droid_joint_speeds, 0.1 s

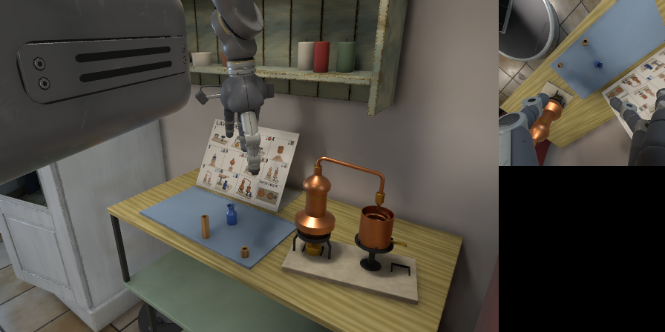R joints -13 49 -11 106 6 28 -42, 586 26 226, 3 -5 -100, 87 49 1, 112, tips 0 -72 176, 30 125 157, 0 63 178, -30 125 157. Torso joints 894. Base. Camera -84 -228 484, 87 33 -38, 34 -94 -2

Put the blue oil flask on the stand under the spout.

[-0.55, 0.57, -0.13, -0.18, -0.16, -0.85, 0.12, 0.38, 0.000, 0.028, 0.000, 0.000, 0.000, 0.000, 0.000, -0.040, -0.001, 0.000, 0.000, 0.000, -0.001, 0.000, 0.000, 0.00]
